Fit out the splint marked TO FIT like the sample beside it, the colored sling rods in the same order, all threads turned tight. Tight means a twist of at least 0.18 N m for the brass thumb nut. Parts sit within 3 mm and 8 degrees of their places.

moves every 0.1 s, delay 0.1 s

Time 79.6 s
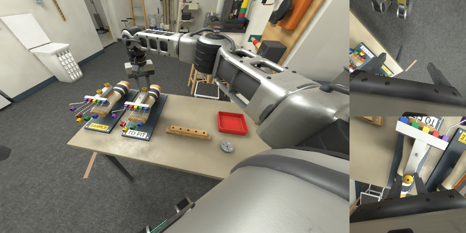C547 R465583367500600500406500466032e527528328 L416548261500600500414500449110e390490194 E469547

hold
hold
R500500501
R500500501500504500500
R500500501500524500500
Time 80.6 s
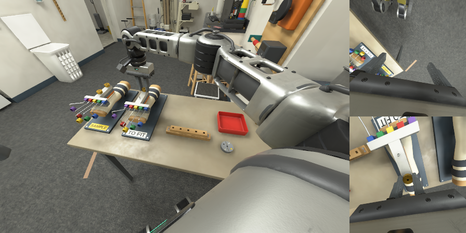C547 R465583367500600500414500551024e526528328 L416548261500600500414500449110e390490194 E469547

R501500500500561500500
R501500500500560500500
R501500500499560500500
R501500500499560500500
R501500500499560500500
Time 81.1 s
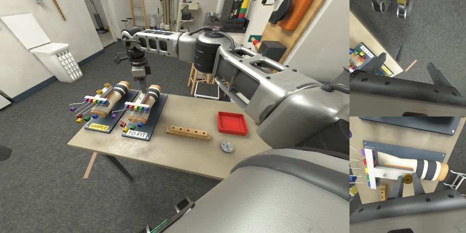C547 R465583367500600500506500600024e526527328 L416549261500600500414500449110e390490194 E469547

R501500500499560500500
R501500499499560500500
R501500499499560500500
R501500499499560500500
R501500499499561500500
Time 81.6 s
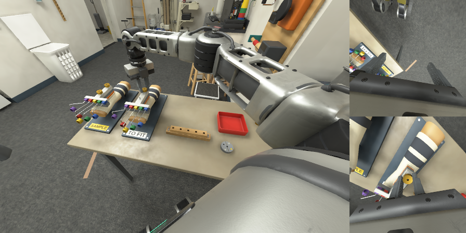C547 R465583368500600500591500541024e526527328 L416549261500600500414500449110e390490194 E469547

R501500499499561500500
R500500499499560500500
R500500499500560500500
R500500499500559500500
R500500499500559500500
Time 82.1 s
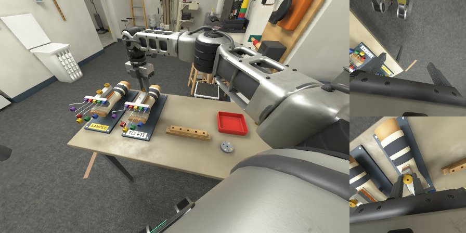C547 R465584368500600500578500437024e526527328 L416549261500600500414500449110e390490194 E469547

R500500499500560500500
R500500499500560500500
R500500499500556500500
R500500500500535500500
R499500500500513500500
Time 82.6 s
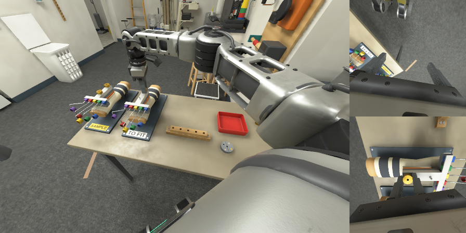C547 R466584367500600500487500401024e526527328 L416549261500600500414500449110e390490194 E469547

hold
hold
R500500500500500500510
R500500500500500500508
hold
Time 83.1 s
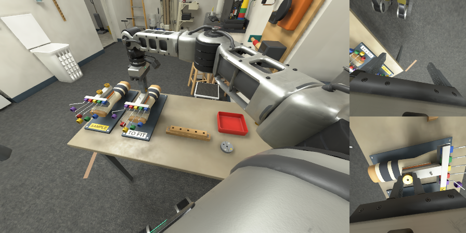C547 R465584367500600500482500402034e526527328 L416549261500600500414500449110e390490194 E469547

R500500500
R500500500500496500500
R500500500500476500500
R500500500500454500500
R500500500500443500500
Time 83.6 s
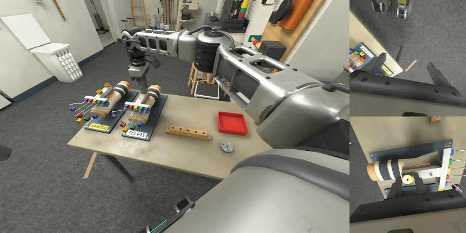C547 R465584367500600500505500400032e526527328 L416549261500600500414500449110e390490194 E469547

R500500500500441500500
R500500500500440500500
R500500500500440500500
R500501500500440500500
R500501500500441500500
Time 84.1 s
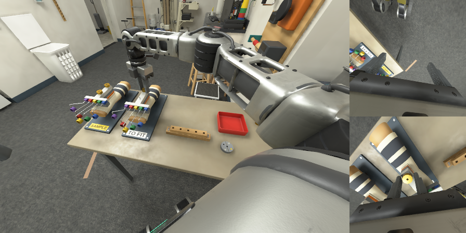C547 R465583367500600500591500458032e526527328 L416549261500600500414500449110e390490194 E469547

R500500500500441500500
R500499500500440500500
R500500500500440500500
R500500500500440500500
R500500500500440500500
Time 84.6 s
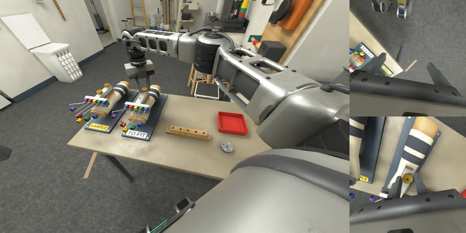C547 R465584367500600500579500561032e526528328 L416549261500600500414500449110e390490194 E469547

R500500500500441500500
R500500500500441500500
R500500500500440500500
R500500500500440500500
R500500500500441500500
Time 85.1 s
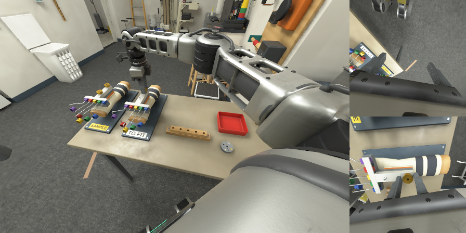C547 R465584367500600500482500598032e526528328 L416549261500600500414500449110e390490194 E469547

R500500500500441500500
R500500500500440500500
R500500500500440500500
R500500500500440500500
R500500500500441500500
